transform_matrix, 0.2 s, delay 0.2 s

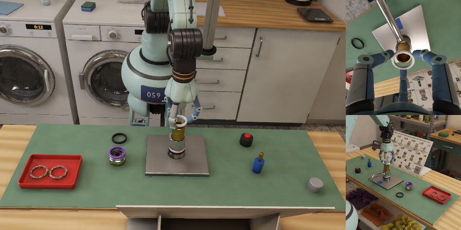R 433 64 165, -1 0 -100, 81 59 -1, 48, tips 0 -32 147, 27 16 146, -28 16 146. Base. Camera 1175 -7 764, -79 5 -62, 3 100 5
matrix: -0.587 0.810 -0.006 0.433 0.810 0.587 -0.003 0.064 0.001 -0.007 -1.000 0.165; gripper: 0.048; thumb: 0.000 -0.032 0.147; index: 0.027 0.016 0.146; middle: -0.028 0.016 0.146
base: 0.000 0.000 0.000

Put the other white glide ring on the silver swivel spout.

matrix: -0.588 0.809 -0.006 0.433 0.809 0.588 -0.003 0.064 0.001 -0.006 -1.000 0.162; gripper: 0.033; thumb: 0.000 -0.026 0.146; index: 0.021 0.011 0.144; middle: -0.021 0.012 0.145
